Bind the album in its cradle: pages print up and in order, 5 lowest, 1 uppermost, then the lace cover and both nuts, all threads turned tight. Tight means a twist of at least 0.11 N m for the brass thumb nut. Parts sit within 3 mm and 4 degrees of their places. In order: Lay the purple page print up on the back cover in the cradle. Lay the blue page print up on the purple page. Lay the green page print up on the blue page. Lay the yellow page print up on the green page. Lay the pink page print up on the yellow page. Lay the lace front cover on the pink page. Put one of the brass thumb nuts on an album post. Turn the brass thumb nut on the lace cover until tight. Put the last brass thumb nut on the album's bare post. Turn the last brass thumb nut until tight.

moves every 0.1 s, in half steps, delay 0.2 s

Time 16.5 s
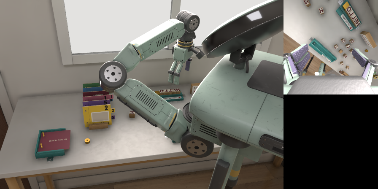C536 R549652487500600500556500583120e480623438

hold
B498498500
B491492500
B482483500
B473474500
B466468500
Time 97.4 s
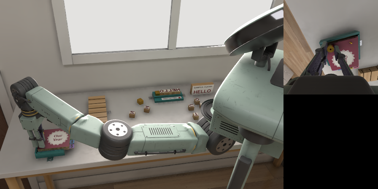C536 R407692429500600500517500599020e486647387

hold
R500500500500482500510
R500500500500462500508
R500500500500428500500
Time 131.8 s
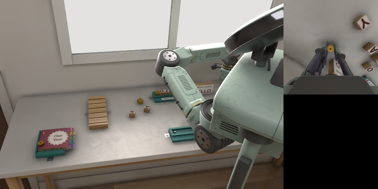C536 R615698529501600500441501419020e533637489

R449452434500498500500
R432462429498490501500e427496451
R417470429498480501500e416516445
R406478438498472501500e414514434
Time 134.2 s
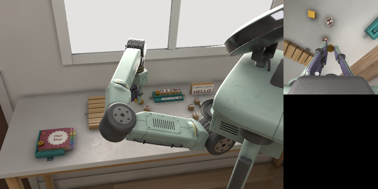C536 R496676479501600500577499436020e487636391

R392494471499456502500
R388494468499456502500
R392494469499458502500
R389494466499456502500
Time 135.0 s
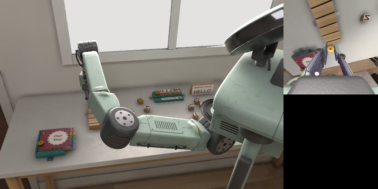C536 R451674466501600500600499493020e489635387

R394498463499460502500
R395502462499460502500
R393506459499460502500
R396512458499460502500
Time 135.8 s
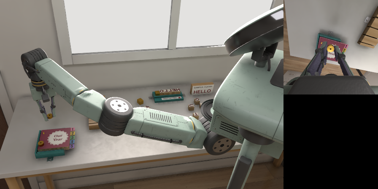C536 R409677449501600501588499548020e484639405

R479546494499484502500
R494536500499492502500
R499520502
R500506500
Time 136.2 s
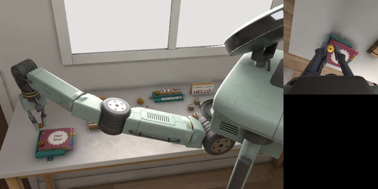C536 R403686446500600500580500559020e483643408

hold
hold
R501500502
hold
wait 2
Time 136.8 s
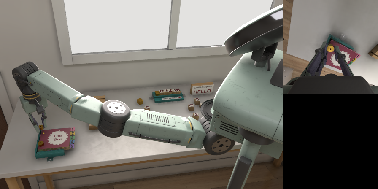C536 R403687446500600500580500560020e483643407

R501502498
R503504497501500498500
R506506495
R508508494
R510508495
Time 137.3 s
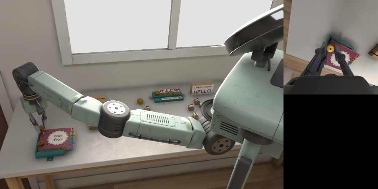C536 R404688446500600500580499560020e483644406

R507508496
R502510499
R500512500
R500512500
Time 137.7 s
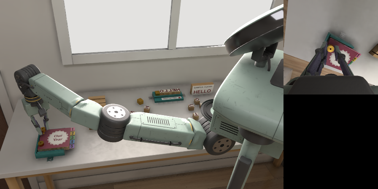C536 R405689445500600500580499560020e483644402

R500512500
R498514499
R500500500
hold
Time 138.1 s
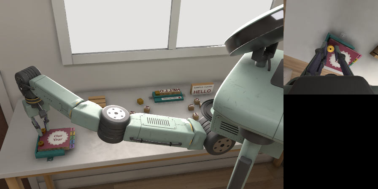C536 R405690445500600501580500560020e483645402

hold
hold
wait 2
R498492499
R498484501
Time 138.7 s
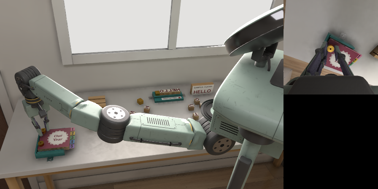C536 R405690445500600500580499560020e483645402

R496480505
R493482510
R493490508
R496494505498500501500
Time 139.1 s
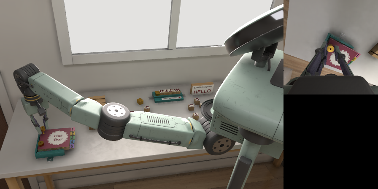C536 R404687446501600501580499560020e483643405

R498498501
hold
hold
hold
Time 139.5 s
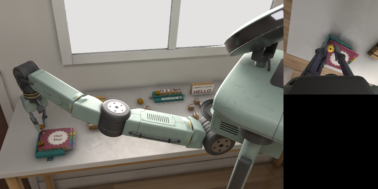C536 R404686447500600499580500560020e483643407

hold
R502502499
R503504497
R504506493
R504508493502500499500
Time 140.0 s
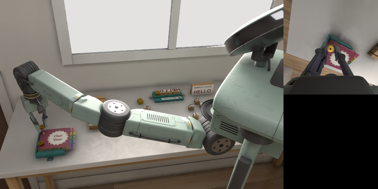C536 R404687446500600499580500560020e483643406

R506510494
R504510493
R503510497
R501510498
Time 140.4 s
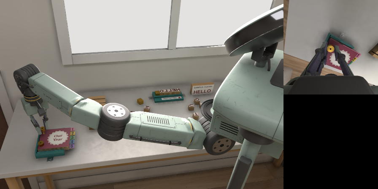C536 R405689445500600500580499560020e483644403

R500512500
R500512500
R500512500
R498512499
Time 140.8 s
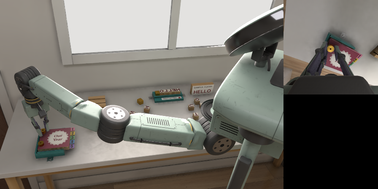C536 R405691445500600500580499560020e483645402

R500508500
R500500500
hold
hold
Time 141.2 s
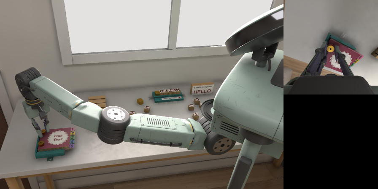C536 R405692445500600500580500560020e483645401

hold
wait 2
R500500500500516500500
R500500500500536500500
R500500500501566498500
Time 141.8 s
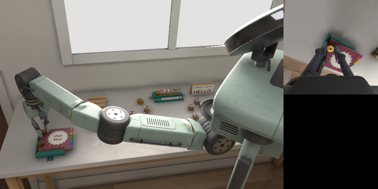C536 R405692445500600500581500559020e483645401

R500500500501592498500
R500502500500606500500
R500502500500610500500
R500500500500610500500
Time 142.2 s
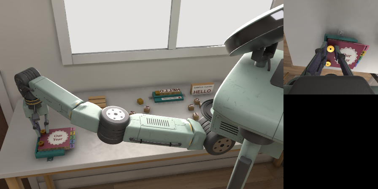C536 R405692444500600500599499512020e483646401

R499500502501608498500
R499500502501610498500
R500500500500610500500
R500500500502612501500
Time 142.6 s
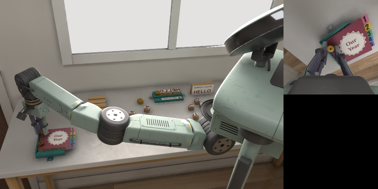C536 R405692444501600500580500440020e483646402

R500500500500610500500
R500500500500610500500
R500500500502610501500
R500500500502610501500
